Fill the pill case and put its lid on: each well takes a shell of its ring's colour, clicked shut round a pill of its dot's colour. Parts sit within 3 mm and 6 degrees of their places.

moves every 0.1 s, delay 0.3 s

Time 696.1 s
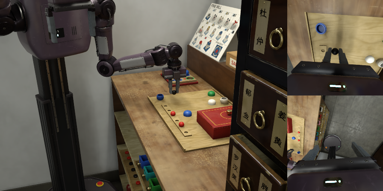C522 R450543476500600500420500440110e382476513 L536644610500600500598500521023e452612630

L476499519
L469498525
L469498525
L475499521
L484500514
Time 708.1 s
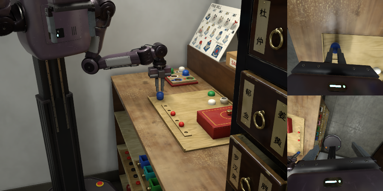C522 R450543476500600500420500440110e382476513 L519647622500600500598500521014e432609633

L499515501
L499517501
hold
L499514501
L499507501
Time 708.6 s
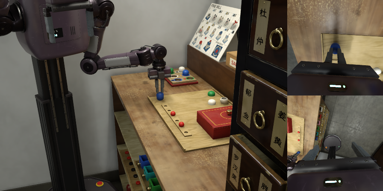C522 R449543476500600500420500440110e382476513 L519648622502600500598498521014e432608632

L499500501500500501528
L499495501
L498493501500500500533
L497494500
hold
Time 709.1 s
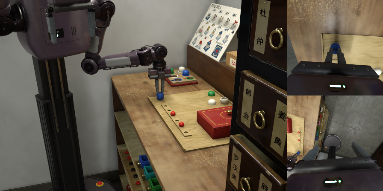C522 R450543476500600500420500440110e382476513 L519648622500600500598500521015e432609633

hold
L500503501
L500508501
L499511500
L499510500
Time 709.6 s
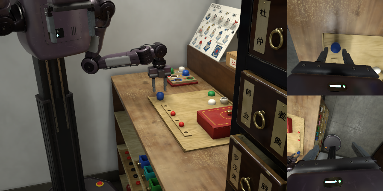C522 R450543476500600500420500440110e382476513 L518646622500600500598500521047e432608634

L499506501
L499502501
hold
hold
L499499500500500500488
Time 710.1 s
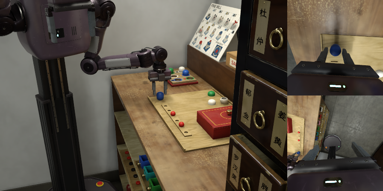C522 R450543476500600500420500440110e382476513 L519651622500600500598500521047e431609631

hold
hold
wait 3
L499498500
L499495500500500500497
L499490501
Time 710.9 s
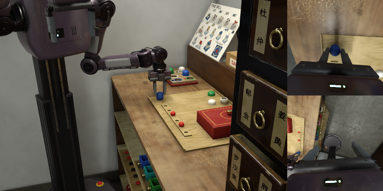C522 R450543476500600500420500440110e382476513 L519651622500600500598500521038e431609631

L499484501
L499481501
L498482500
L499487500
L499492500
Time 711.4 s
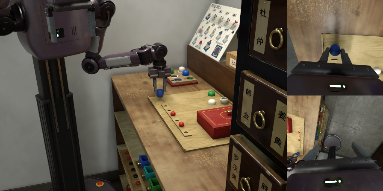C522 R450543476500600500420500440110e382476513 L519645622500600500598500521037e432608633

hold
hold
hold
L502499508
L506498516499500500500
L511498528
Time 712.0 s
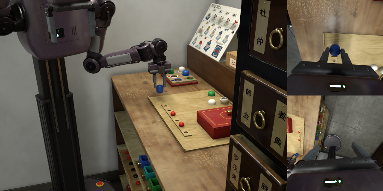C522 R450543476500600500420500440110e382476513 L519641622500600500598500521037e434608636

L516499538
L519498544
L520498546
L520498547
L519498547
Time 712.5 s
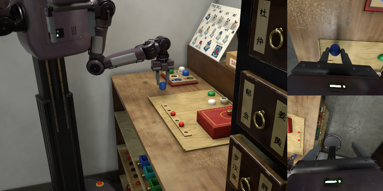C522 R450543476500600500420500440110e382476513 L524640634500600499598500521037e439610633

L519497547
L519497546
L519498546
L518498544
L515497537
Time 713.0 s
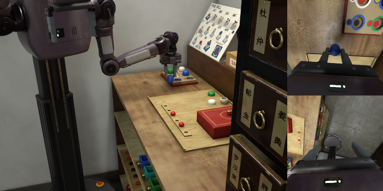C522 R450543476500600500420500440110e382476513 L536640659499600499598501521037e456611634

L512497529501500499500
L507498520
L503499511
L501499505
hold
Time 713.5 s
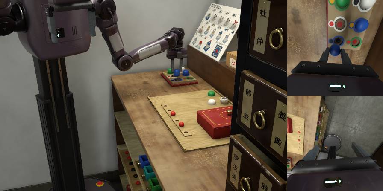C522 R450543477500600500420500440110e382476513 L547639681500600499598501521037e471607640

L499499501
hold
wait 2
L499506500
L498513501
L498516501
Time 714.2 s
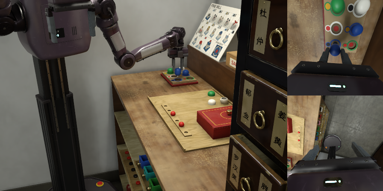C522 R450543476500600500420500440110e382476513 L548639684500600500598500521037e473606641

L499516500
L499513500
L498509500
L498506500
L499503500500500500509
